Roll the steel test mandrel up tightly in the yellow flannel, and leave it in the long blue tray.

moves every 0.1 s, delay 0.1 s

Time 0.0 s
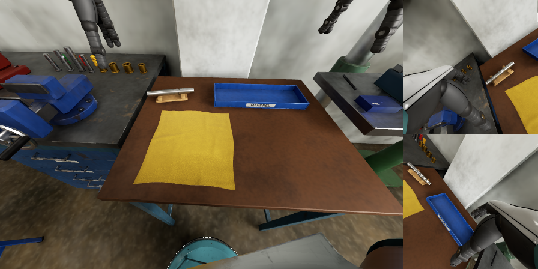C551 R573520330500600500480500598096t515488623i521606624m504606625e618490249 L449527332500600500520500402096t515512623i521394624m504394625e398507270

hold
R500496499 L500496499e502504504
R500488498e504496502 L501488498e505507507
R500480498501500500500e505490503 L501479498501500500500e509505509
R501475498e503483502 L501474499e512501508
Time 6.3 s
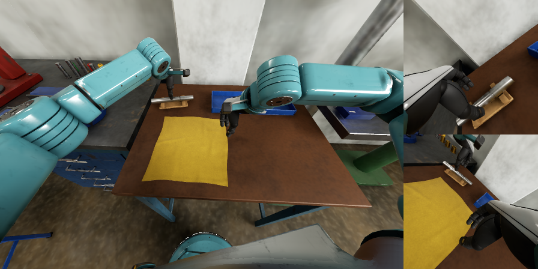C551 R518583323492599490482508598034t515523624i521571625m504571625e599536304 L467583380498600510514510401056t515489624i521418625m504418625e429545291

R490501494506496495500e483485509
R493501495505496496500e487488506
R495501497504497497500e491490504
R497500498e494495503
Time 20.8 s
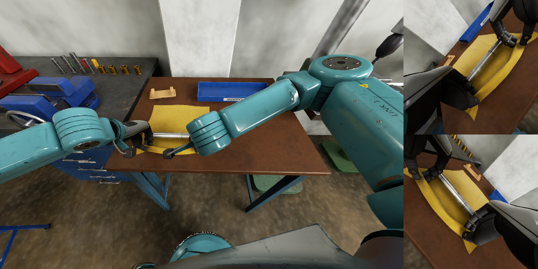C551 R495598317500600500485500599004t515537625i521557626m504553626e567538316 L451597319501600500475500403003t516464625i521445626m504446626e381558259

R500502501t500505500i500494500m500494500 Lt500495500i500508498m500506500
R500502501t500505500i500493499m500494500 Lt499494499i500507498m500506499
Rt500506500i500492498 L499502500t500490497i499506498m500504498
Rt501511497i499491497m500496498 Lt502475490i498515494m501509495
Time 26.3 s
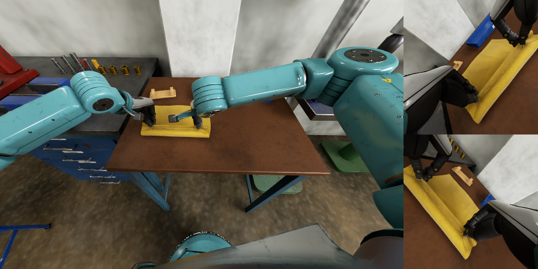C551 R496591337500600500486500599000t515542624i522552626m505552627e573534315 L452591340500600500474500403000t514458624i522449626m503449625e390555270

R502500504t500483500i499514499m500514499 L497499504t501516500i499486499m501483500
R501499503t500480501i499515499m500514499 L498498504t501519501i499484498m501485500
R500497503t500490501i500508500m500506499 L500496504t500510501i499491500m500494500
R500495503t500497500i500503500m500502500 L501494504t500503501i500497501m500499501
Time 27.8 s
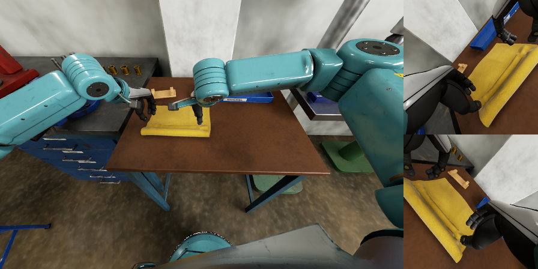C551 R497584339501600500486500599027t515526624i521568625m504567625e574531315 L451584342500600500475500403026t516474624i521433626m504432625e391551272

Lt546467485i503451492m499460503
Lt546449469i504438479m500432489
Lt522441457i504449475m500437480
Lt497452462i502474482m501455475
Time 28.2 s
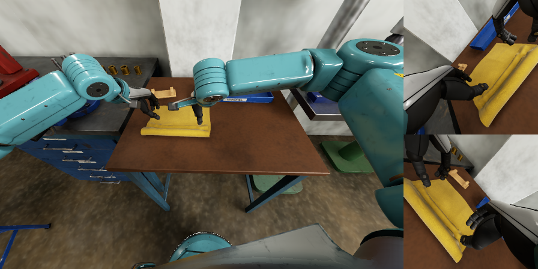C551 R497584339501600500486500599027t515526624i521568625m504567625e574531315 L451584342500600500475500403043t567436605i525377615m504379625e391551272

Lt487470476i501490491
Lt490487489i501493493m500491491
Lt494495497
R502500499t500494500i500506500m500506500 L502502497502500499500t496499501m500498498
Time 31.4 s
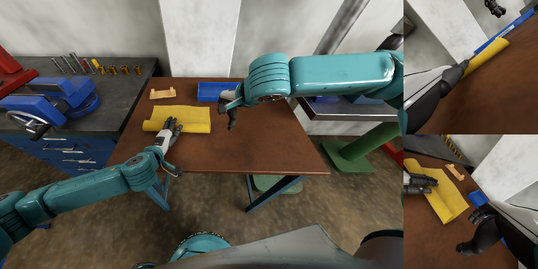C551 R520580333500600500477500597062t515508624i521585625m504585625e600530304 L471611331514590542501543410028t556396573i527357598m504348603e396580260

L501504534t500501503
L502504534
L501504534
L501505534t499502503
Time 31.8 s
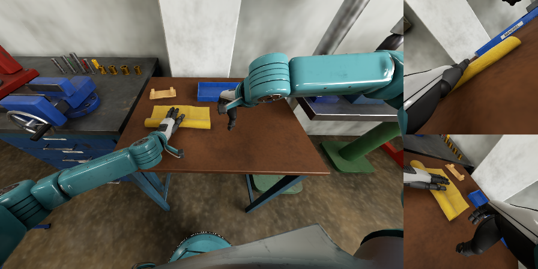C551 R520580333500600500477500597062t515508624i521585625m504585625e600530304 L472610347514589542501543410029t557396573i527356597m504347602e403578268

L501504533t500502503
L501504533t499501503
L501504532
L500506528
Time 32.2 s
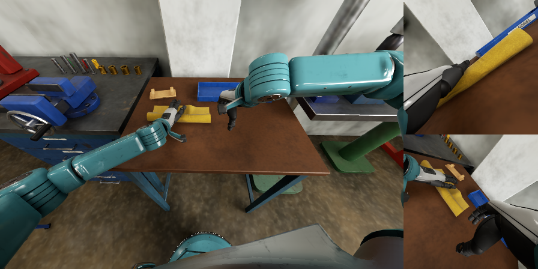C551 R520580334500600500477500597062t515508624i521585625m504585625e600530304 L473610361514590542501542409031t557397576i527356597m504347602e409576274

L498506522t498499500
R500500501 L499505516t500500499
L499504511
Lt500499499
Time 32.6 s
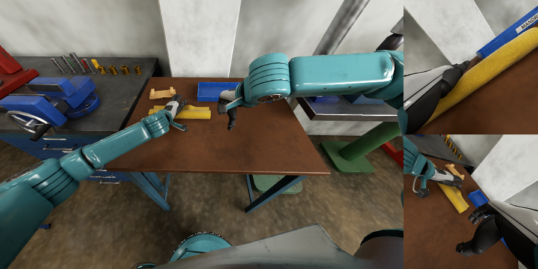C551 R520580334500600500477500597062t515508624i521585625m504585625e600530304 L473610369514590541501541409030t555397576i527356597m504347602e413574277

hold
Lt500499499
hold
hold
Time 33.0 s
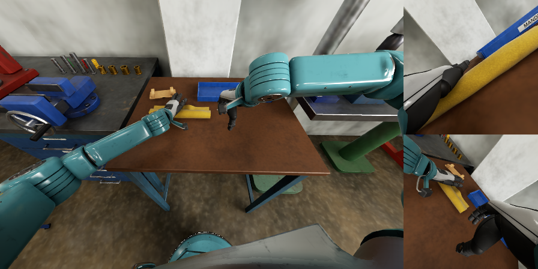C551 R520580334500600500477500597062t515508624i521585625m504585625e600530304 L473610370514590541501542409029t556396574i527356597m504347602e413574277

L499499500t501500500
L499493500
L499488493t499500500
L500485482t497499500
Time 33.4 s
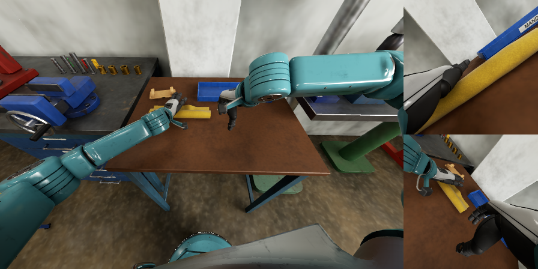C551 R520580333500600500477500597062t515508624i521585625m504585625e600530303 L473607368513590542501542409030t557397574i527356597m504347602e412573277

L499490468e481502488
L499496458t496499500e478506483
L499501454t501500500e479509481
L499502456500500500500e483510481
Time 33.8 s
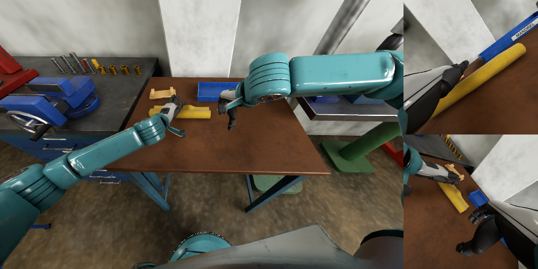C551 R520580334500600500477500597062t515508624i521585625m504585625e600530304 L473605353514590542501542409029t553395574i527356597m504347602e404576271

L499507468e489509485
L500514482500500500500e495509489
L500517493e500508493
L500513498e501505496
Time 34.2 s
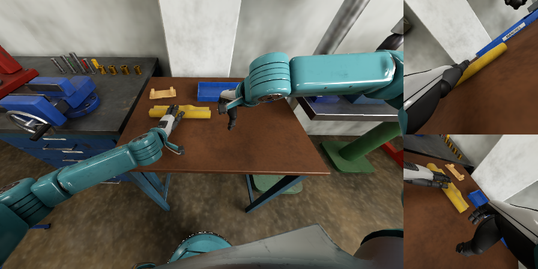C551 R520580333500600500477500597062t515508624i521585625m504585625e600530303 L472609344514589543501543410029t555396574i527356597m504347602e401579265

L500507499
Li500501501
L500504500
Li500502503m500502503
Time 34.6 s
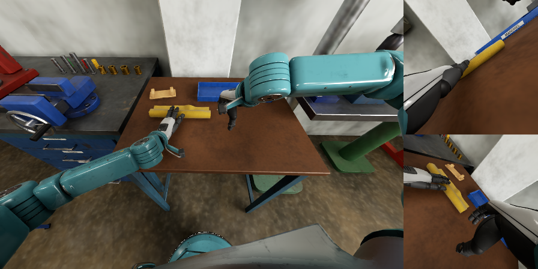C551 R520580334500600500477500597062t515508624i521585625m504585625e600530304 L472610344514589543501544410031t555396574i527355595m505345600e401580265

Lm499503503
Li500503504m499504504
Lm499504505
L500503503i500504504
L500503509i500504504
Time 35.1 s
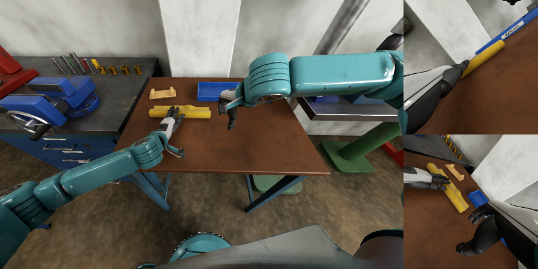C551 R520580334500600500477500597062t515508624i521585625m504585625e600530304 L472610344514589544501544410030t555396574i527355595m504346601e401580265

L501503516m500504504
L501502523
L501501525
L501501524
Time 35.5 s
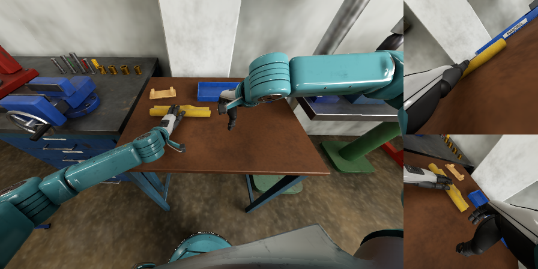C551 R520580334500600500477500597062t515508624i521585625m504585625e600530304 L472611351513589543501543410027t555396574i527358598m504349604e405579269

L501500520
L501502514i500498498m500498498
L501503508
Lt500501502m500498498
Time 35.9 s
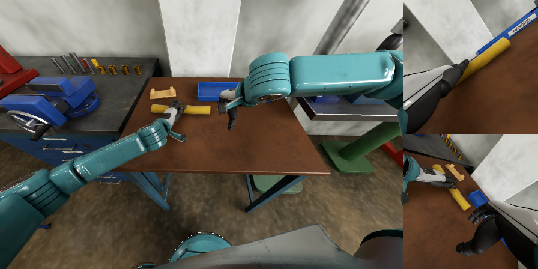C551 R520580334500600500477500597062t515508624i521585625m504585625e600530304 L473610358514589543501543410027t556395573i527358598m504348604e408578271

L500502501
Lt500502503
Lt501502503
L500501500
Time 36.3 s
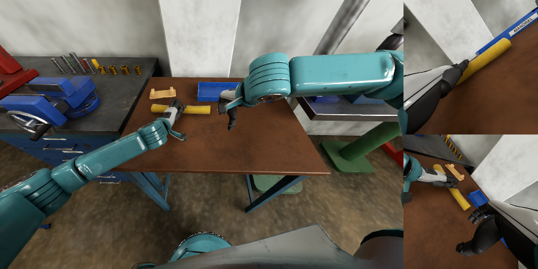C551 R520580334500600500477500597062t515508624i521585625m504585625e600530304 L473610359514589543501543410028t556395573i527357597m504347602e408578271

L500496501t500502503
L500491499
L500487490
L500488481499500501500t500499499
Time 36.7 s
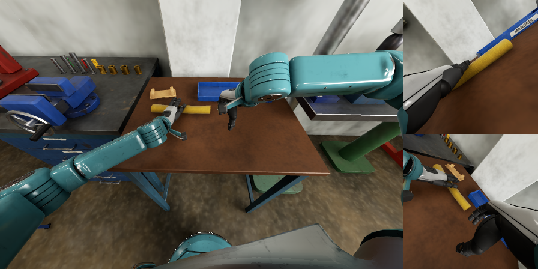C551 R520580333500600500477500597062t515508624i521585625m504585625e600530303 L473608358514589542501543410030t556397576i527357597m504347602e407577271

L499500481t500499498
L499512488e496504494
L500515494
L500511498
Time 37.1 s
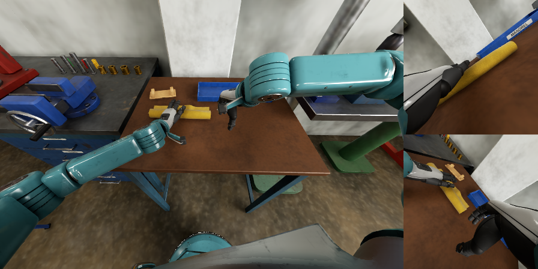C551 R520580334500600500477500597062t515508624i521585625m504585625e600530304 L473609352513590542501542409029t555396575i527357597m504347602e405578269

L500506500
hold
L500503500
hold
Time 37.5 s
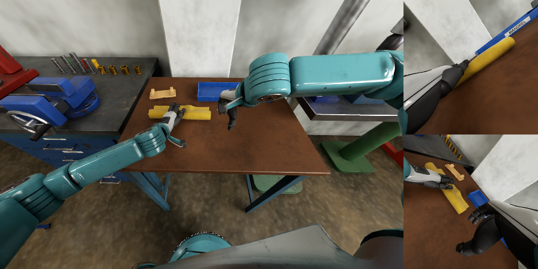C551 R520580334500600500477500597062t515508624i521585625m504585625e600530304 L473610352514590542501542409029t555396573i527357597m504347602e405579269

hold
L499498500t500501502
L499492501
L499487494
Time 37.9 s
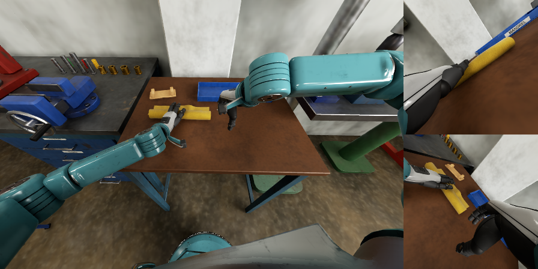C551 R520580334500600500477500597062t515508624i521585625m504585625e600530304 L473610352514590542501542409029t555396573i527357597m504347602e405579269

L499486481
L499494476
L499507480t500500499
L500514489e496505493
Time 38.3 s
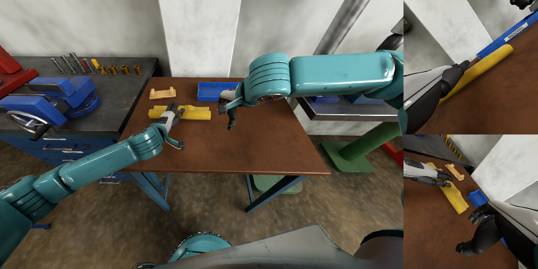C551 R520580334500600500477500597062t515508624i521585625m504585625e600530304 L472606345513590542501542409030t555397575i527357597m504347602e401579266

L500514495
L500509499
Lt500499500
Lt499499500
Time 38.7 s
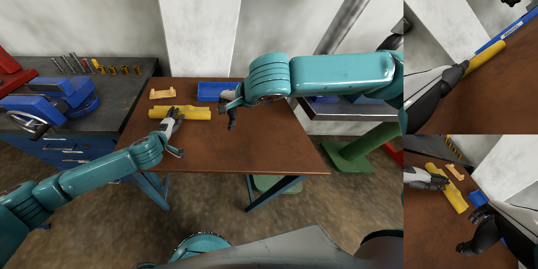C551 R520580334500600500477500597062t515508624i521585625m504585625e600530304 L472610343513590543501543410031t555397574i527356596m505345600e401580265

Lt500499500
hold
L500503501i499502502m500502503
L500503505t498500500i499502503
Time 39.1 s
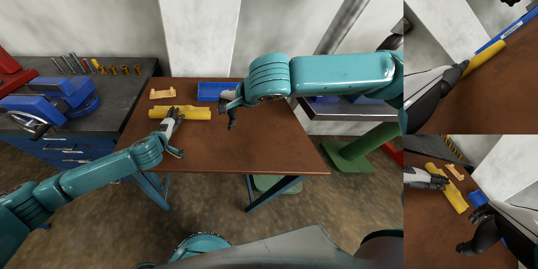C551 R520580334500600500477500597062t515508624i521585625m504585625e600530304 L472610343513589543501543410031t556396574i527355595m505345600e401580265

L500503510m499503504
L500503515t501500500m499504504
L501502519i500503503m499504504
L501502523
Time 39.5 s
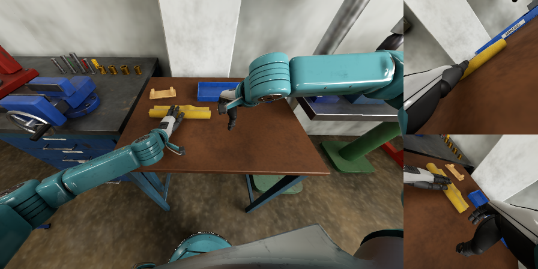C551 R520580334500600500477500597062t515508624i521585625m504585625e600530304 L472610347513590543501543410029t555396574i527356596m504347603e403580267

L501501524
L502501521m500499499
L501501517t499500501i500499499m501498498
L500502512i500498498
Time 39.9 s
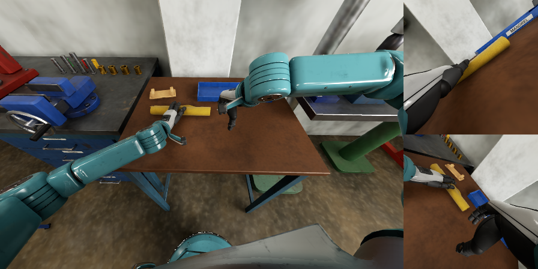C551 R520580334500600500477500597062t515508624i521585625m504585625e600530304 L473610356514590542501542409027t556395573i527358599m504348604e407578271

L500503509t499501502
hold
L500503502499500500500t499501503
hold
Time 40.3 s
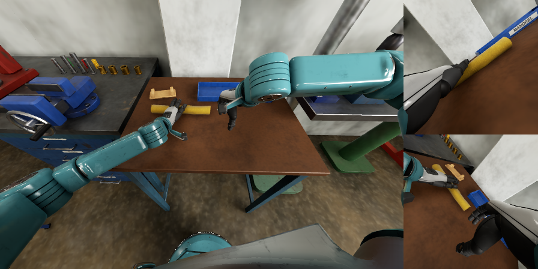C551 R520580334500600500477500597062t515508624i521585625m504585625e600530304 L473610359514590542501543410029t556395573i527357597m505347602e408578272

Lt499501503
L499503500499500501500t499502503
L499499500t500502503
L499493500t499501503
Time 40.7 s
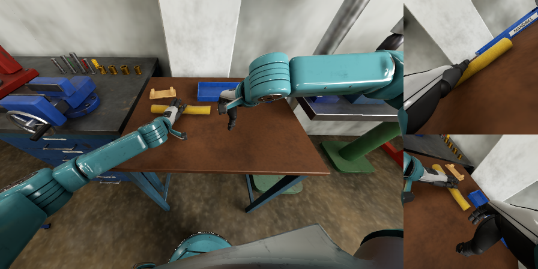C551 R520580334500600500477500597062t515508624i521585625m504585625e600530304 L473610360514590542501543409029t556396574i527357597m505347602e408578272

L499488493
L499486482
L499494477t499499498
L499507481t501499498e493504492
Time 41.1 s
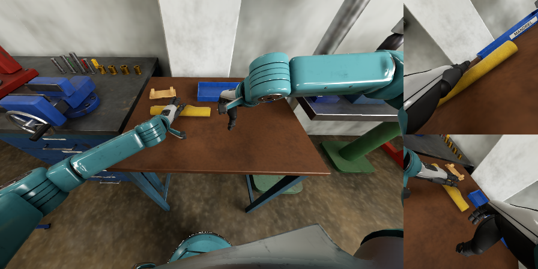C551 R520580334500600500477500597062t515508624i521585625m504585625e600530304 L473606355514590542500542409030t555397577i527357597m505347602e405577270

L499514489499500501500t501499498
L499514496
L500509499
Lt501501500
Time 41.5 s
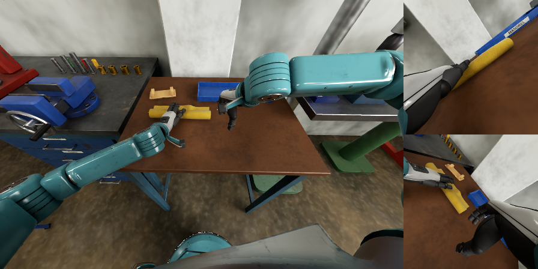C551 R520580334500600500477500597062t515508624i521585625m504585625e600530304 L472610351513590541500542409029t557396573i527357597m505347602e404579268

hold
L500503500t499501502
hold
L500501500t499501503
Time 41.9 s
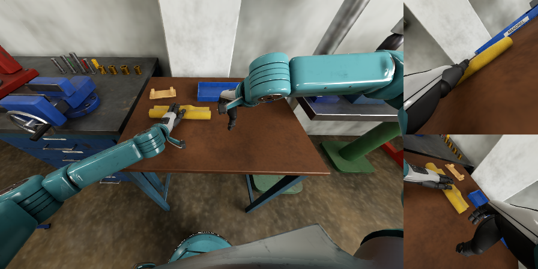C551 R520580334500600500477500597062t515508624i521585625m504585625e600530304 L472610351513590541500542409029t556396573i527357597m505347602e404579268

L500496501t499501503
L500490499
L499487489
L498488481
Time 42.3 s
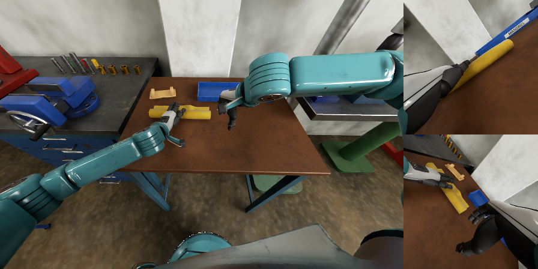C551 R520580333500600500477500597062t515508624i521585625m504585625e600530303 L472607349513590541500541409030t555397576i527357597m505347602e403578268

L499500481500501500500t500499499
L500512487
L500516493e498505494
L500511498
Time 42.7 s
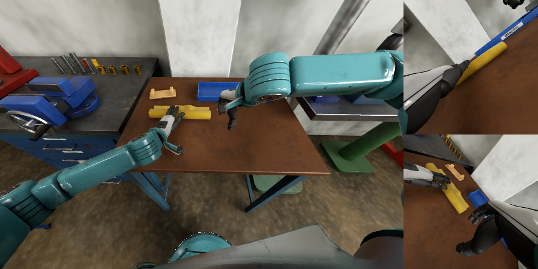C551 R520580334500600500477500597062t515508624i521585625m504585625e600530304 L472609343513590541499542409030t556396575i527356596m505346602e401580265

L500507500t501500500
L500505500t501500500m499501501
Li500502502m499502502
Lt499499500i500503503m499502503
Lt501500500m499503503
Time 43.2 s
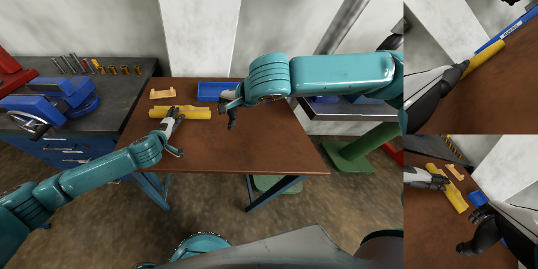C551 R520580334500600500477500597062t515508624i521585625m504585625e600530304 L472610343513590542499542409031t556396574i527355595m505345600e401581265

L500503502i500503504m499503504
L500503506t499500500
L500503512i500503504m499503504
L500503517
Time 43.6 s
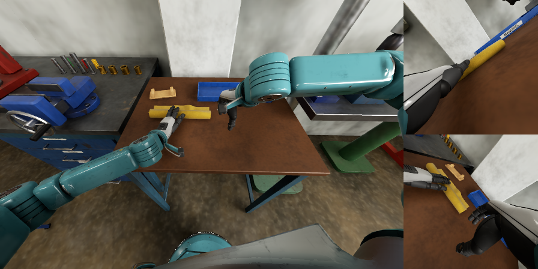C551 R520580334500600500477500597062t515508624i521585625m504585625e600530304 L472610345513590542499542409030t556396574i527356596m505346601e402580266

L501503521m499503503
L501502523
L502501522
L501501519
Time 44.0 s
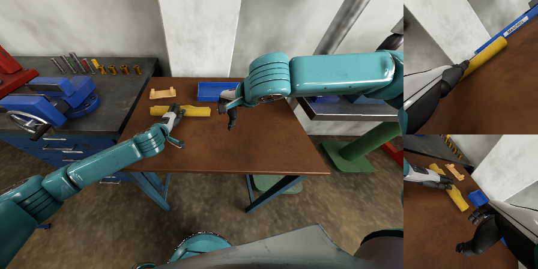C551 R520580334500600500477500597062t515508624i521585625m504585625e600530304 L472610354513590541499542409027t555396574i527358599m504349604e406579269

L501502514i500499499m500498498
L500503510i500498498
L500503506t500501502m501498498
hold
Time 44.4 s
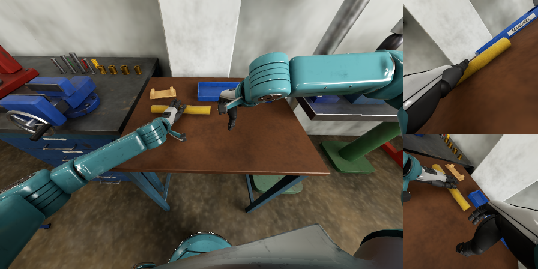C551 R520580334500600500477500597062t515508624i521585625m504585625e600530304 L473610359514590542500542409028t556395573i527357598m504347603e408578271

Lt500501503
hold
hold
Lt500502503
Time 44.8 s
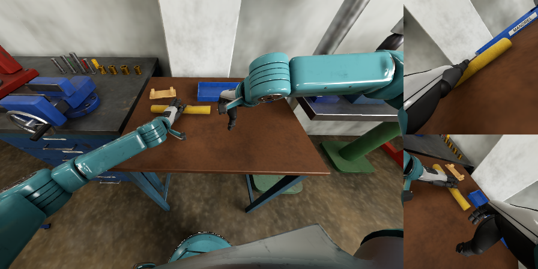C551 R520580334500600500477500597062t515508624i521585625m504585625e600530304 L473610359514590542500542409029t556396573i527356597m505347602e408578271

L500502500
L500497501t499502503
L500491499
L500487489
L500489479500499500500t500499500
